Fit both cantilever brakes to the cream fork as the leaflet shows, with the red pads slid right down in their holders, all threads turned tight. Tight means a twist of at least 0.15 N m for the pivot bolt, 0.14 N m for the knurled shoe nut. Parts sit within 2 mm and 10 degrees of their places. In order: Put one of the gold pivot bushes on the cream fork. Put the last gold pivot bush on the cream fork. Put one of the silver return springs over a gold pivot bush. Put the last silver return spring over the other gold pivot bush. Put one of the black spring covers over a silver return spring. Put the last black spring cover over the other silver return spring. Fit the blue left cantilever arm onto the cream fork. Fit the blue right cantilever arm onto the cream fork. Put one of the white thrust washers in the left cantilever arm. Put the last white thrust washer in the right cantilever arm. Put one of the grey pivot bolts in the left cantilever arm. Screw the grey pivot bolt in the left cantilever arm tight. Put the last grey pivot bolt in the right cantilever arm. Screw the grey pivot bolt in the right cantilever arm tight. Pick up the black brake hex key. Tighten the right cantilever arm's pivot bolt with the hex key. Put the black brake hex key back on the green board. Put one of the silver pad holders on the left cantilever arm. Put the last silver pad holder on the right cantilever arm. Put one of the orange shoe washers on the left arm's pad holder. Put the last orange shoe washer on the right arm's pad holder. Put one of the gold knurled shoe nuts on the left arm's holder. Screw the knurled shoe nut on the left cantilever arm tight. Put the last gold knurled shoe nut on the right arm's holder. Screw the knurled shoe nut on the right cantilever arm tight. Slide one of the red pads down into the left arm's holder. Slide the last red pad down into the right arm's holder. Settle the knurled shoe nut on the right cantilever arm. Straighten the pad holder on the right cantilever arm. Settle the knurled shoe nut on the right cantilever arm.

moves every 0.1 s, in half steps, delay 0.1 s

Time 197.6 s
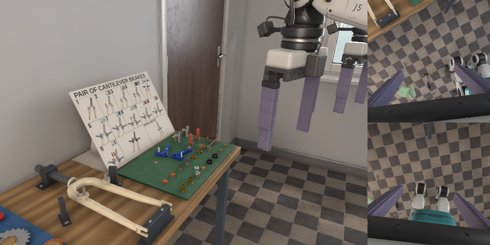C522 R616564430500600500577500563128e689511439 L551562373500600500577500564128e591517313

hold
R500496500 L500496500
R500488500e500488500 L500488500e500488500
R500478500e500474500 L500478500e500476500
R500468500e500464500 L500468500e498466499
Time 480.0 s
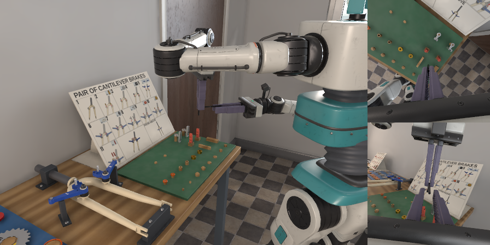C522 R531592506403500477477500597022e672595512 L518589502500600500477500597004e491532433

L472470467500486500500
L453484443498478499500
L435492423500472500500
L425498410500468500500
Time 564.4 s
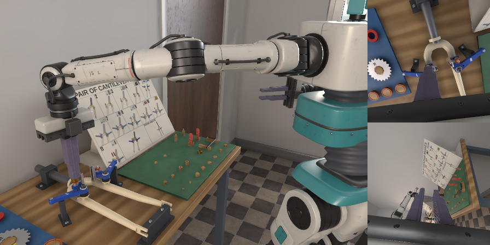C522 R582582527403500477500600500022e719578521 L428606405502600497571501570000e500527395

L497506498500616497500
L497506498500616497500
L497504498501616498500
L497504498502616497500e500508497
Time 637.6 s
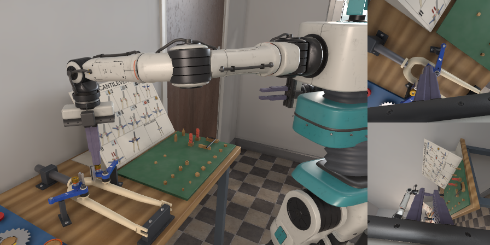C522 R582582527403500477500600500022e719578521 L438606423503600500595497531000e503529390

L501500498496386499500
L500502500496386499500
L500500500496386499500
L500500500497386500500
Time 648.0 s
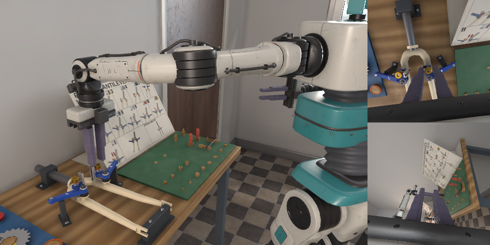C522 R582582527403500477500600500022e719578521 L438605423497600501541500591024e505529387

L500500500500394500500e496502502
L500502500500394500500
L500500500502392501500
L500500500500392500500
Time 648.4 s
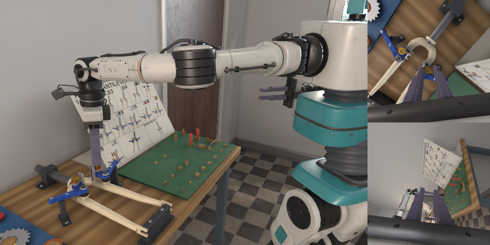C522 R582582527403500477500600500022e719578521 L438605423496600498452500588024e505528387

L502500501501394498500
L502500501500394500500e496504505
L501500498500392500500
L502500501502400501500
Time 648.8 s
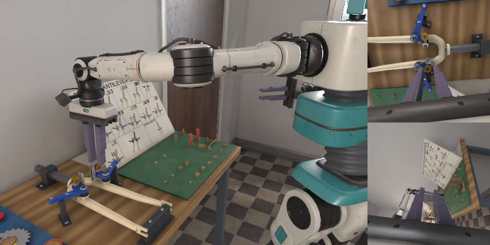C522 R582582527403500477500600500022e719578521 L438605423499600497406500534024e504528389

L500500503504438501500
L500500503506480499500
L500500500506498499500
L500500500503500500500
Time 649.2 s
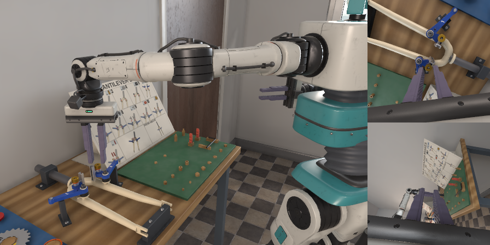C522 R582582527403500477500600500022e719578521 L438605424500600499400500497024e504528389

hold
L500500500
L500502500
L500510500
L502518501
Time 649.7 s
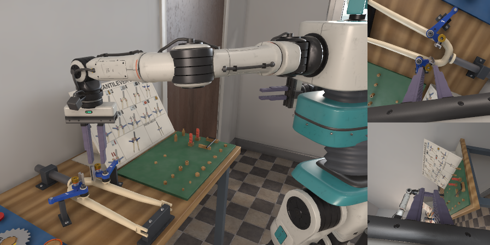C522 R582582527403500477500600500022e719578521 L438606424500600500400500497024e504528389

L502518501
L502514501
hold
hold
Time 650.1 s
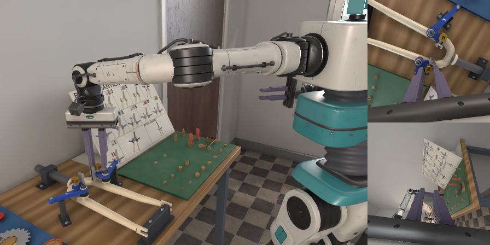C522 R582582527403500477500600500022e719578521 L438609424500600500400500497024e504529389

hold
L500500500500500500476
hold
hold
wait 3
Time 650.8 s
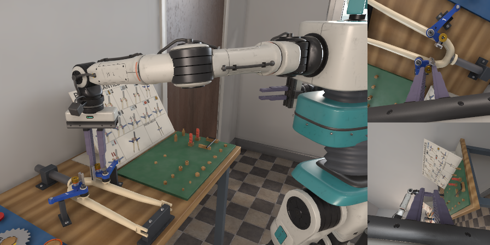C522 R582582527403500477500600500022e719578521 L438609424500600500400500497017e504529389

L500500500500508500500
L502500501500524500500
L503500500500536500500
L501500498500538500500
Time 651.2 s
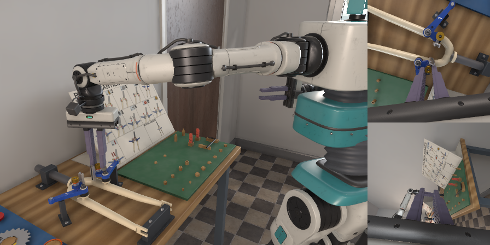C522 R582582527403500477500600500022e719578521 L438609424500600500400500509016e504528389

L501500498500538500500
L501500498500538500500
L501500498500538500500e500506497
L501500498500538500500
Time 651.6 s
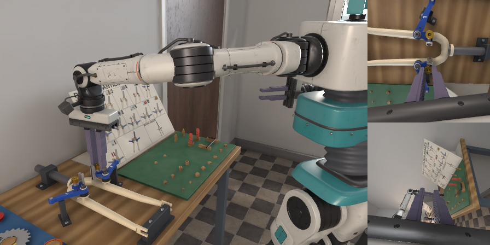C522 R582582527403500477500600500022e719578521 L439609424500600500407500537016e504528388

L503500500500538500500
L503500500498538499500
L503500500498530499500
hold
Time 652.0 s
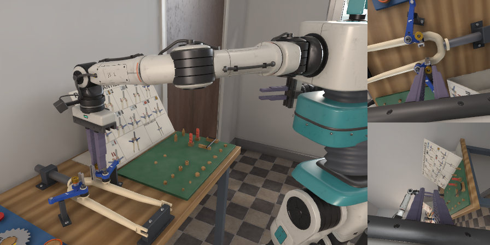C522 R582582527403500477500600500022e719578521 L439609424500600500421500561017e504529388

L500500500500504500500
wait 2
L500500500500500500510
L500500500500500500508
hold
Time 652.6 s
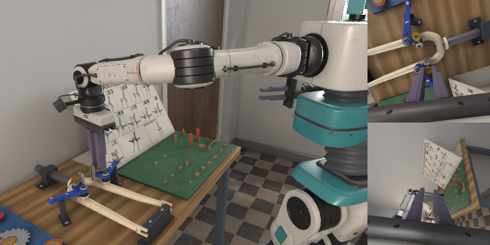C522 R582582527403500477500600500022e719578521 L439609424500600500423500564016e504529388

hold
hold
hold
L500500500500484500500
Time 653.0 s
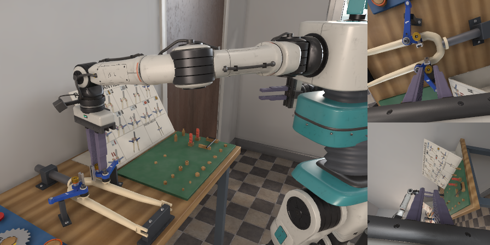C522 R582582527403500477500600500022e719578521 L439609424500600500423500564024e504529388

L499500502500460500500
L498500503500444500500
L497500500500438500500
L497500500500436500500
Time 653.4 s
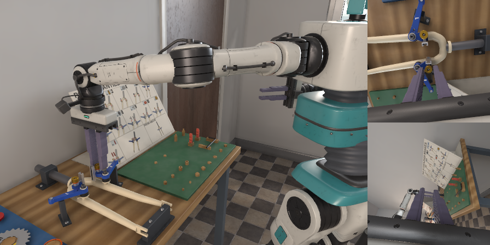C522 R582582527403500477500600500022e719578521 L439609424500600500409500542024e504529389

L497500500500438500500e498506499
L497500500500452500500
L500500500500478500500
hold
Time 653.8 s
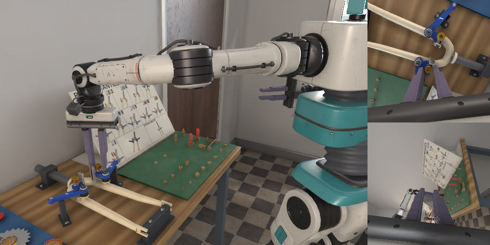C522 R582582527403500477500600500022e719578521 L438609424500600500400500497024e503529389

L500500500500500500500
hold
hold
L500500500500500500476
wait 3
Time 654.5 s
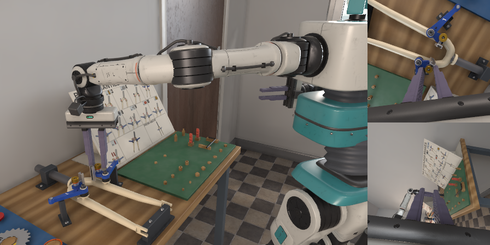C522 R582582527403500477500600500022e719578521 L438609424500600500400500497024e503529389

hold
hold
L500500500500504500500
L502500501500516500500
L503500500500530500500
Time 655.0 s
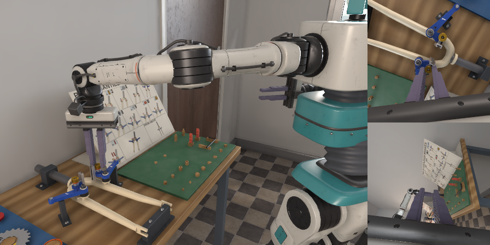C522 R582582527403500477500600500022e719578521 L438609424500600500400500500017e503529389

L501500498500538500500
L501500498500538500500
L502500501500538500500
L503500500500538500500
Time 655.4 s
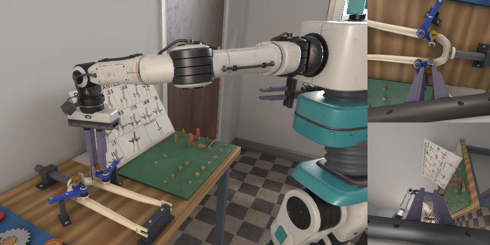C522 R582582527403500477500600500022e719578521 L439609424500600500405500530017e504529389

L501500498500538500500
L501500498500538500500
L503500500500538500500
L502500501500536500500
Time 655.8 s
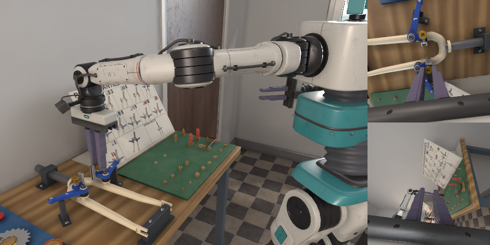C522 R582582527403500477500600500022e719578521 L439609424499600500417500556017e504529388

L500500500500522500500
L500500500
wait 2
L500500500500500500510
L500500500500500500508
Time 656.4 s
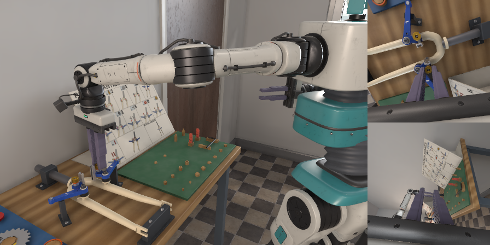C522 R582582527403500477500600500022e719578521 L439609424499600500423500564016e504528388

hold
hold
hold
hold
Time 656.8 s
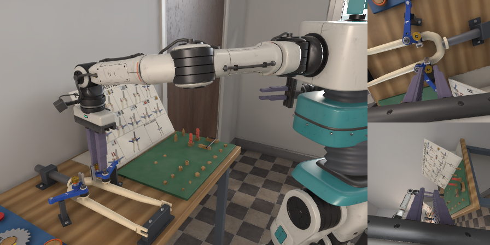C522 R582582527403500477500600500022e719578521 L439609424500600500423500564024e504528388

L500500500500486500500
L499500502500460500500
L496500502500444500500e496504502
L496500502501438498500
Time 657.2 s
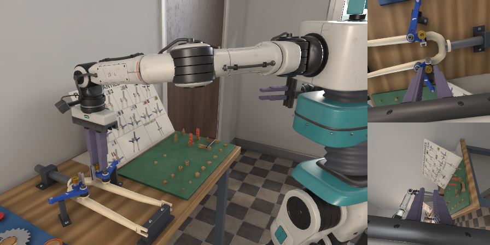C522 R582582527403500477500600500022e719578521 L439609424500600500412500547024e504528388

L497500500501438498500
L498500499500438500500
L500500500499452502500
L500500500500478500500
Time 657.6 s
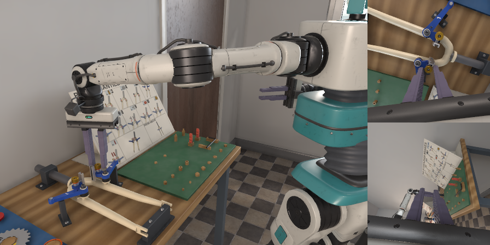C522 R582582527403500477500600500022e719578521 L438609424500600500400500500024e504528389

hold
L500500500500500500500
hold
hold
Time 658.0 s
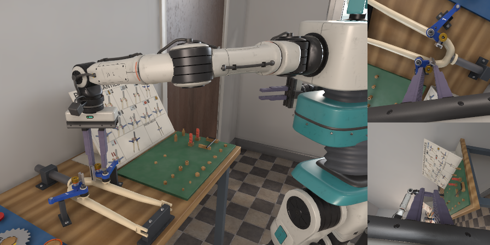C522 R582582527403500477500600500022e719578521 L438609424500600500400500497024e503528389

hold
L500500500500500500476
hold
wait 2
L500502500500508500500
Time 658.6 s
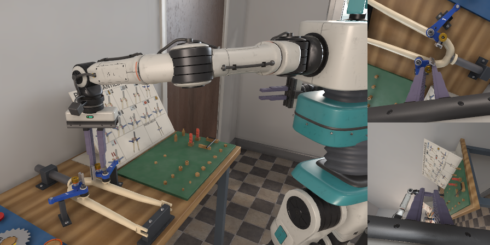C522 R582582527403500477500600500022e719578521 L438609424500600500400500497017e504528389

L501502498500524500500
L501502498500536500500
L501500498500538500500
L503500500500538500500e500506497
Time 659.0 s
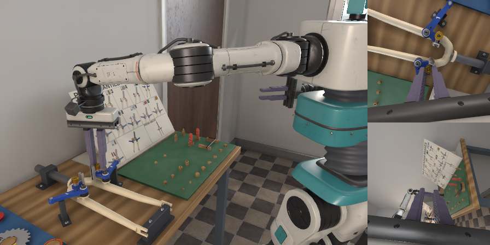C522 R582582527403500477500600500022e719578521 L438609424500600500401500517017e504528389

L502500501500538500500
L503500500500538500500
L501500498500538500500
L501500498500538500500
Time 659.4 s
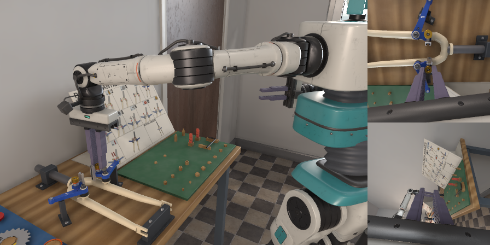C522 R582582527403500477500600500022e719578521 L439609424500600500409500541017e504529388

L503500500500538500500
L502500501498530499500
L500500500498514499500
hold
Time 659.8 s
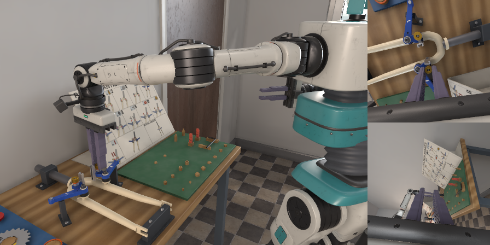C522 R582582527403500477500600500022e719578521 L439609424500600500422500563017e504529388

L500500500
hold
L500500500500500500510
L500500500500500500508
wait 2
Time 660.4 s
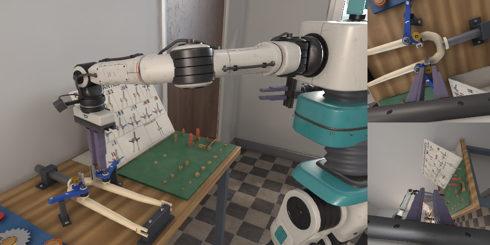C522 R582582527403500477500600500022e719578521 L439609424500600500423500564018e504529388

hold
hold
L500500500500486500500
L499500502500460500500
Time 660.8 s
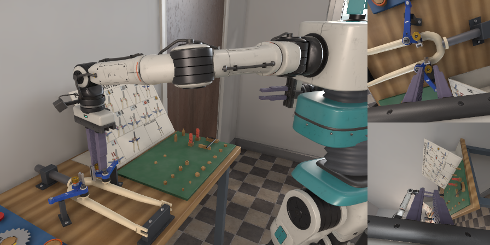C522 R582582527403500477500600500022e719578521 L439609424500600500422500563024e504529388

L497500500500442500500
L497500500502438501500e498504499
L497500500502438501500
L497500500500438500500
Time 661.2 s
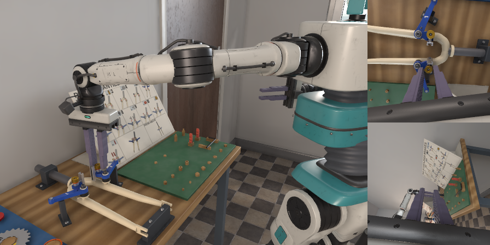C522 R582582527403500477500600500022e719578521 L438609424500600500403500525024e504529389

L499500502500452500500
L499500502500478500500
hold
L500500500500500500500
